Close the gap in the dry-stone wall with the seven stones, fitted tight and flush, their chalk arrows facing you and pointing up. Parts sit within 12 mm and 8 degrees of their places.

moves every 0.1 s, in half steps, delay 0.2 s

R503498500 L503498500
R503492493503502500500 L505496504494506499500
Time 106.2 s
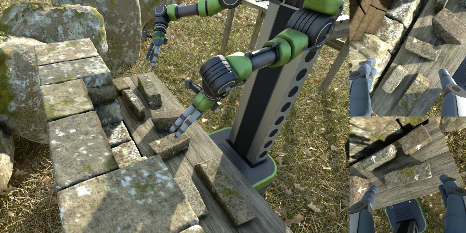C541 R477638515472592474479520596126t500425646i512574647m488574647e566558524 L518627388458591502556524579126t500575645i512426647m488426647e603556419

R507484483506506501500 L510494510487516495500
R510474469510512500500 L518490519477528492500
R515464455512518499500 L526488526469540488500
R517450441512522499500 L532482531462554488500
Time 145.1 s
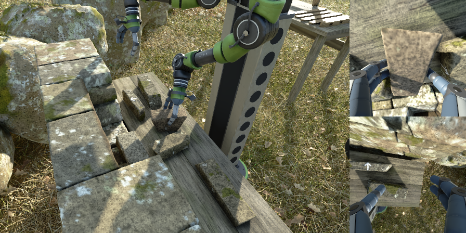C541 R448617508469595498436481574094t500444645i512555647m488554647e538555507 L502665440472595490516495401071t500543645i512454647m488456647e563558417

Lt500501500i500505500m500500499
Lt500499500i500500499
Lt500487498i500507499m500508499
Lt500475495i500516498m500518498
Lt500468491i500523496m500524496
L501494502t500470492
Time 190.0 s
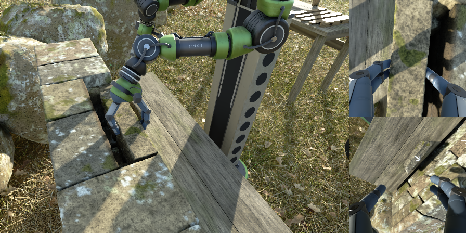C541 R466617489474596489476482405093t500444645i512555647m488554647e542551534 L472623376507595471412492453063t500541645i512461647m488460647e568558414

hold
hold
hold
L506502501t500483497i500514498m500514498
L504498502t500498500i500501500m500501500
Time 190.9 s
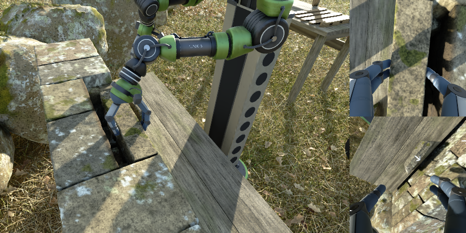C541 R466617489474596488476482405093t500444645i512555647m488554647e542551534 L472623375507595471412492453066t500543645i512460647m488459647e568558414

Lt500514500i500487500m500488500
Lt500511501
Lt500506500
hold
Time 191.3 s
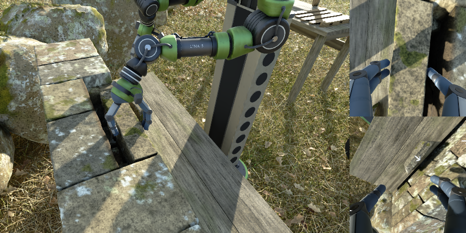C541 R466617489474596489476482405093t500444645i512555647m488554647e542551534 L473623375506595471412491453081t500550645i512452647m488452647e569558414

R496490508503498500500 L503488500t500491500i500509500m500508500
R486474518504494502500 L503466500501500502500t500488500i500511500m500510500
R470454531508490504500 L503440505504500509500t500488500i500511500m500511500
R455434544511484505500 L504418512507502520500t500496500i500502500m500502500
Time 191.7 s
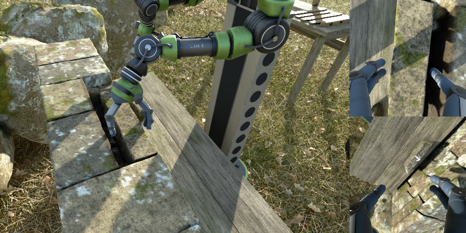C541 R466617489474596488476482405093t500444645i512555647m488554647e542551534 L473623375506595471412491453092t500556645i512446647m488446647e569558414

R446420556515482507500 L505410531514502534500t500487499i500510499m500509499
R441410562517480507500 L505414558523502550500t500497500i500502500m500502500
R441410562517480507500 L505432590530502555500t500487498i500511499m500510499
R446416558516480506500 L503456621534504552500t500504500i500498500m500499500
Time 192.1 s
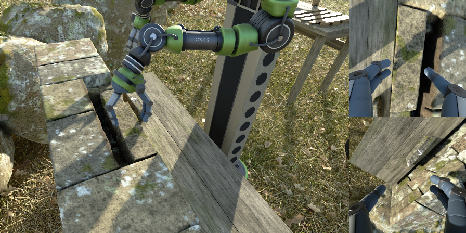C541 R460609495473596491483486402093t500444645i512555647m488554647e544551531 L473613377499596474413486453068t500542645i512457647m488457647e574557415

R453428551515484504500 L501482642533504540500
R461440542512486503500 L497502654531506527500t500507501
R472456530510490503500 L495516658528504515500i500498500
R484474519 L495524658527504503500
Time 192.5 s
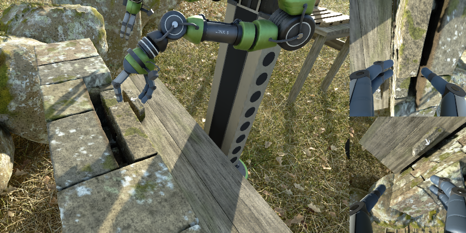C541 R451596504471595496494493400093t500444645i512555647m488554647e544552525 L472604393473596489418471450061t500539645i512461646m488461647e588555416

L497530657531502492500
L496534656534500483500
L496534646539500472500
L495532631542500465500
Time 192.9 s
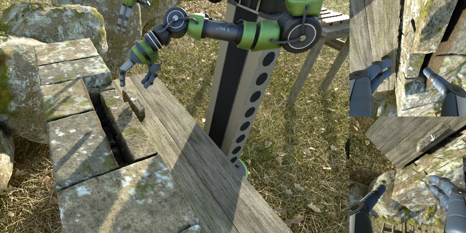C541 R448591507470595498498497400093t500444645i512555647m488554647e543553523 L471607414467594501419473448065t500542646i512459646m488460647e589555410

L496530611544500461500
L497526593541500461500
L498520573538502463500
L499514557531502468500
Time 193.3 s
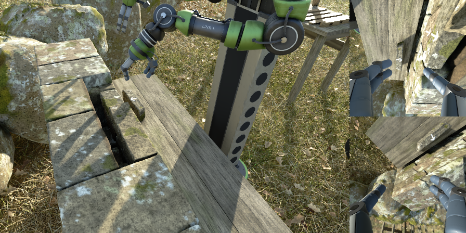C541 R448590508470595498498498400093t500444645i512555647m488554647e543553523 L471613438482596522417498445066t500542646i512459646m488459647e578557410

L501508539523502477500
L502504523
hold
L502500503503500498500
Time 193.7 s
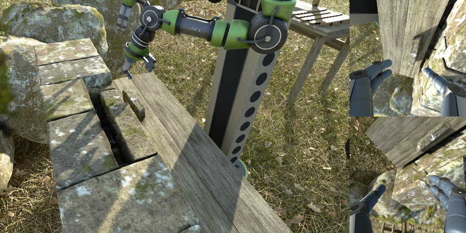C541 R448590508470595498498498400093t500444645i512555647m488554647e543553523 L471615448498593538418520446066t500542646i512459646m488459647e569558413

hold
hold
hold
R502502499 L501502502
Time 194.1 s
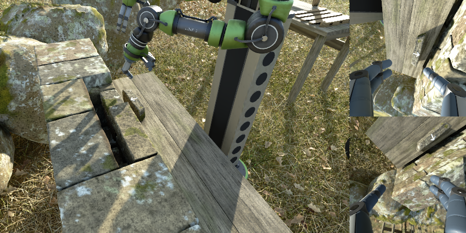C541 R448590508470595498498498400093t500444645i512555647m488554647e543553523 L471616450502591542419526448066t500542646i512459646m488459647e568558413

R502512499e497516500 L503514500e500514500
R502530499e499532498 L503530500e500532500
R501550502e500548500 L502550499e500548500
R501566502e500556500 L502566499e500556500
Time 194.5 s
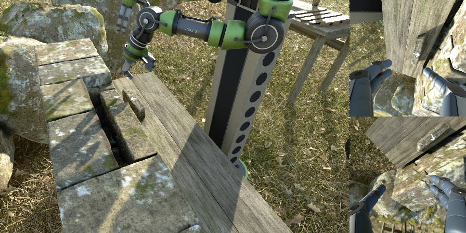C541 R448591507470595498498498400093t500444645i512555647m488554647e543553523 L471617450502591542419526448066t500542646i512459646m488459647e568558413

R501570502e503558500 L500570500e500558500
R503566500e501558502 L501566502e500560500
R503558500e500560500 L501558502e500560500
R503556500e498560501 L503556500e500560500
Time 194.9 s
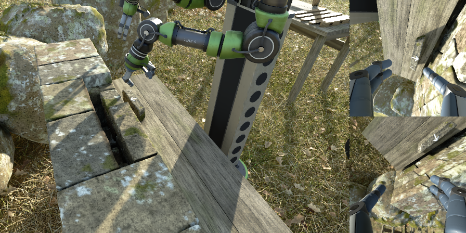C541 R447601508470595498498498400093t500444645i512555647m488554647e543560523 L471626450502591542419526448066t500542646i512459646m488459647e568565413

R503558500e498560501 L502558499e500560500
R502558499e498560501 L502558499e500560500
R502556499e497560500 L502556499e500560500
R502544499e497560500 L503544500e500558500
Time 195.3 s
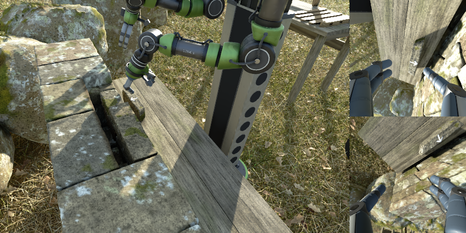C541 R448610508470595498498498400093t500444645i512555647m488554647e543569523 L471635450502591542419526448066t500542646i512459646m488459647e567574413

hold
hold
hold
hold
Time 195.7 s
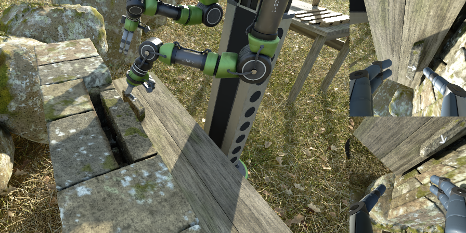C541 R448616507470595498498498400093t500444645i512555647m488554647e543578523 L471642450502591542419526448066t500542646i512459646m488459647e568583413

hold
L479520532
L458542562500502500500
L441572586500504500500
L439592590
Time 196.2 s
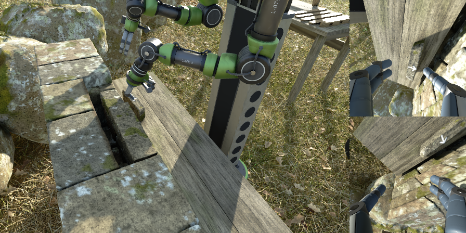C541 R448617507470595498498498400093t500444645i512555647m488554647e543579523 L470643452502591542419526448066t500542646i512459646m488459647e567584414

L450604578
L465604557
L481592536
L491574519
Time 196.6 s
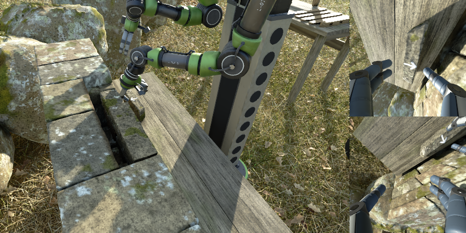C541 R447617508470595498498498400093t500444645i512555647m488554647e543579523 L461657464503591542418526449066t500542646i512459646m488459647e554583419

L499548508
hold
R503500500
hold
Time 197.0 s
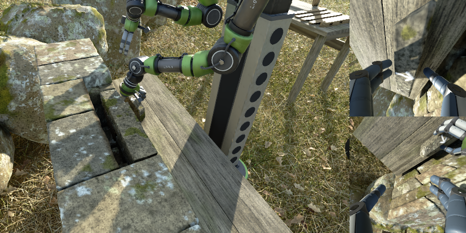C541 R448617508470595498498498400093t500444645i512555647m488554647e543579523 L459668468503591542418526449066t500542646i512459646m488459647e546581422

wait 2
Lt500495500i500505500m500505500
hold
Lt500495500i500505500m500505500
Lt500495500i500505500m500505500
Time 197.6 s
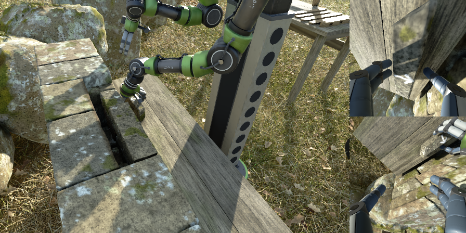C541 R448617508470595498498498400093t500444645i512555647m488554647e543579523 L459669468503591542418526449064t500541646i512460646m488460647e546581422

Lt500495500i500505500m500505500
Lt500495500i500505500m500505500
Lt500495500i500505500m500505500
Lt500495500i500505500m500505500
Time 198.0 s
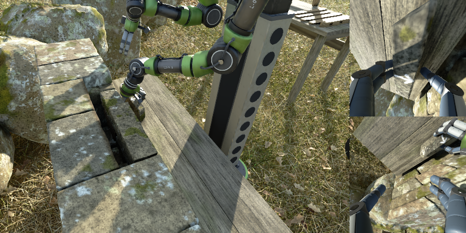C541 R448617508470595498498498400093t500444645i512555647m488554647e543579523 L459669468503591542418526449053t500535646i512465646m488466647e546581422

Lt500495500i500505500m500505500
Lt500495500i500505500m500501500
Lt500495500i500505500
Lt500495498i500504499m500505498
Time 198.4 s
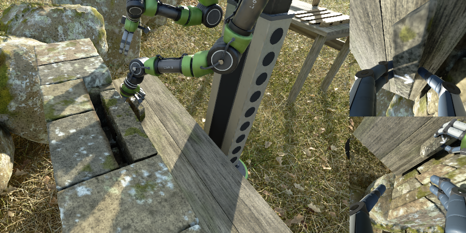C541 R448617508470595498498498400093t500444645i512555647m488554647e543579523 L459669468503591542418526449040t500529646i512472647m488471647e546581422

Lt500484494i500512496m500515496
Lt500474489i500520493m500522493
L506496501494500509500t500472488i500522492m500524492
L515494507484500526500i500522493
L524490513476500542500t500474489m500524492
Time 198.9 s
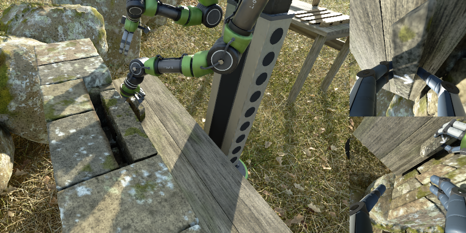C541 R448617508470595498498498400093t500444645i512555647m488554647e543579523 L459669468503591542418526449035t500525644i512474646m488472646e546581422

L533490518468502552500m500523493
L537492520465502557500
L538496522464502560500
L538500522464502560500
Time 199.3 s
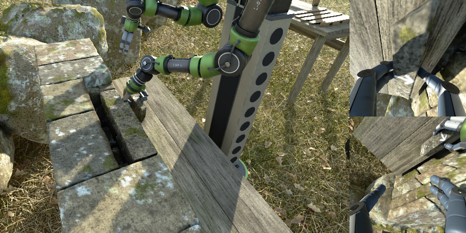C541 R447617508470595498498498400093t500444645i512555647m488554647e543579523 L461668469485594530415503447035t500526644i512475646m488473646e553583421

L537504520466502559500
L531504520472502550500
L521504512481502536500
hold
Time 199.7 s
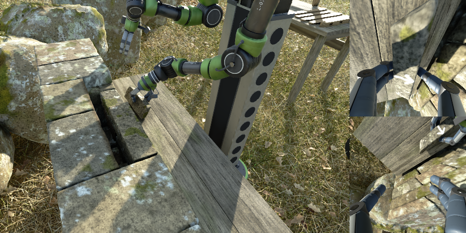C541 R448617508470595498498498400093t500444645i512555647m488554647e543579523 L466668472457589512419468450035t500526644i512475646m488473646e559583421

L505500504
hold
hold
hold
